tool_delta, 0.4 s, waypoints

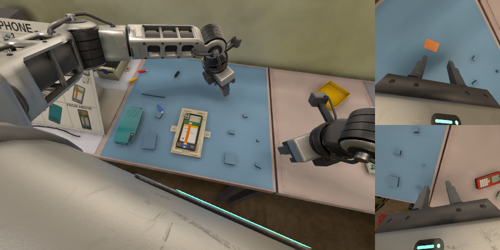R 275 408 168, 6 95 30, 94 -15 29, 40. L 121 447 414, 29 94 16, 48 0 -87, 50. Base. Head 22 60. Camera 501, 0 87 50, 100 0 0

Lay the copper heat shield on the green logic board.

R500500500 L535480534495503517500 B500500500 E499500
